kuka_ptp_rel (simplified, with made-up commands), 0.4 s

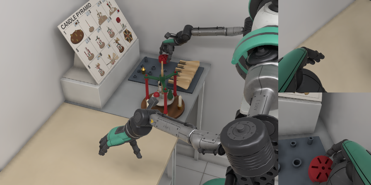R joints 10 41 -11 72 26 -41 54, 518 -469 63, 21 22 -95, 73 -68 0, 38, tips 16 11 125, 15 84 126, 6 44 70, -10 40 62, -21 40 56. L joints 63 92 -86 122 49 -41 49, 406 358 226, -1 0 -100, -100 0 1, 96, tips 15 12 123, 21 -106 124, 4 -106 125, -13 -107 122, -28 -104 102. Torso joints 441. Base. Camera 45 1028 1075, 31 -72 -62, -93 -35 -6

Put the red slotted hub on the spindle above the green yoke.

R: PTP_REL {A1 -7.72, A2 4.45, A3 4.39, A4 24.32, A5 -0.62, A6 -14.81, A7 6.37}
R: GRIP(22.9)
R: SET_thumb({thumb_x -0.4, thumb_y 1.2, thumb_z -0.8})
R: SET_middle({middle_x 0.0, middle_y 0.1, middle_z -3.3})
R: SET_ring({ring_x 0.1, ring_y 0.5, ring_z -2.8})
R: SET_little({little_x -0.6, little_y 0.3, little_z -2.8})
L: PTP_REL {A1 0.00, A2 -0.17, A3 0.00, A4 -0.12, A5 -0.02, A6 -0.08, A7 0.02}
